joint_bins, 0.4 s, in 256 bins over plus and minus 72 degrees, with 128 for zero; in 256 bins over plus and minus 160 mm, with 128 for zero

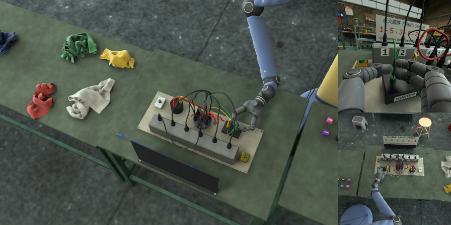R joints 23 53 -75 98 61 -30 134, 792 -432 942, 98 -19 -11, -18 -98 6, 3, tips 0 -15 159, 15 11 160, -15 12 161. Torso joints 934. Base. Camera 1562 -165 2623, -34 -33 -88, -55 83 -9

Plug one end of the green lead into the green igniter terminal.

128 128 128 127 128 129 129 0 128 129 127 128 127 127 128 126 127 128 128 128 128
